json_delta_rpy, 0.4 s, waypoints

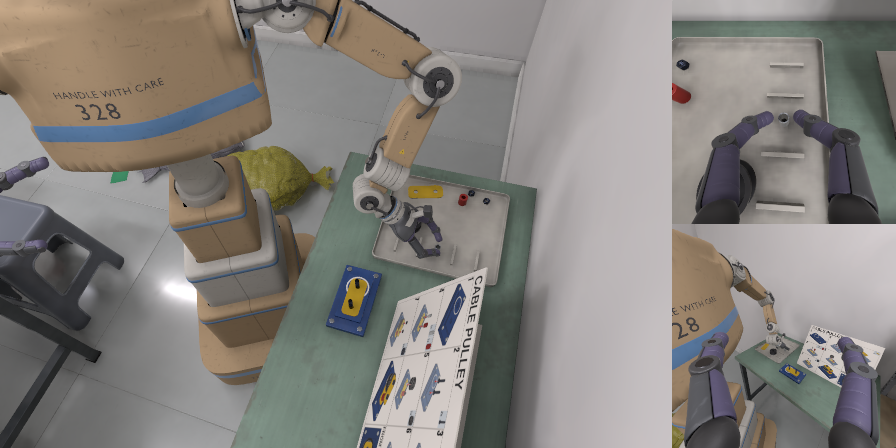R 301 -115 522, -13 99 -7, 99 13 0, 126, tips 0 -74 146, 0 74 147. L 246 523 38, 30 63 -72, 90 -43 0, 23, tips 0 19 146, 0 -20 146. Base. Camera 735 254 993, -54 4 -84, 20 98 -8

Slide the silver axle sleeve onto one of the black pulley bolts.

{"right": {"position": {"x": -0.3, "y": -0.2, "z": 0.0}}, "left": {"position": {"x": 0.0, "y": 0.1, "z": -7.3}, "rotation": {"roll": -0.1, "pitch": 0.0, "yaw": 0.0}, "grip": 0.08, "thumb": {"thumb_x": 0.0, "thumb_y": -7.6, "thumb_z": 0.0}, "index": {"index_x": 0.0, "index_y": 6.0, "index_z": 0.0}}, "base": {"forward": 0.4, "left": 0.1, "turn_left": 0.0}}
